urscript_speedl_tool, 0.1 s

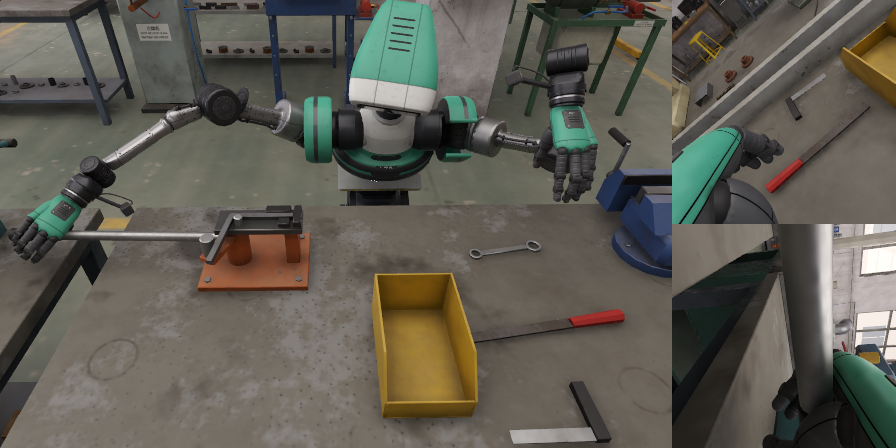R -671 661 700, -70 68 -24, 11 -23 -97, 22, tips 15 28 125, 21 65 125, 4 65 125, -12 66 122, -27 68 109. L 421 466 709, 0 100 -1, -2 1 100, 96, tips 15 12 123, 21 -106 124, 4 -106 125, -13 -107 122, -28 -104 102. Camera 707, 0 64 77, 100 0 0

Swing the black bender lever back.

speedl(in_tool([0.000, 0.000, 0.000, 0.00, 0.00, 0.00]), a=5) # right
rq_move(237) # right
set_thumb([0.000, 0.000, 0.000]) # right
set_index([0.000, 0.000, 0.000]) # right
set_middle([0.000, 0.000, 0.000]) # right
set_ring([0.000, 0.000, 0.000]) # right
set_little([0.000, 0.000, 0.000]) # right
speedl(in_tool([0.000, 0.000, 0.000, 0.00, 0.00, 0.00]), a=5) # left
rq_move(0) # left
set_thumb([0.000, 0.000, 0.000]) # left
set_index([0.000, 0.000, 0.000]) # left
set_middle([0.000, 0.000, 0.000]) # left
set_ring([0.000, 0.000, 0.000]) # left
set_little([0.000, 0.000, 0.000]) # left
